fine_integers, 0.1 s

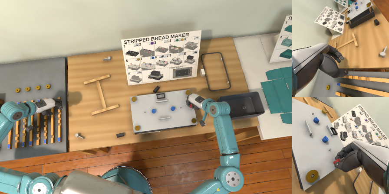R 633 -276 112, 1 0 -100, 61 79 1, 6, tips 15 36 124, 24 56 126, 6 56 124. L 418 403 143, 0 0 -100, -83 56 0, 35, tips 15 -22 124, 24 -72 125, 6 -72 125. Base. Camera 268 -124 1195, 31 8 -95, 26 -97 0
63338,-27565,11207,10068,29707,100,579,1454,3556,12368,2438,5643,12564,636,5626,12419,41825,40272,14327,-14681,27772,-58,3466,1490,-2187,12430,2368,-7151,12506,632,-7154,12514,0,0,0

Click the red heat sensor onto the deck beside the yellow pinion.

63260,-27706,9900,10078,29769,4,0,1956,6410,11115,2011,3961,11868,579,4503,11878,41906,40243,14298,-14684,27781,-45,3477,1551,-2142,12429,2444,-7159,12529,679,-7160,12512,-7,13,5
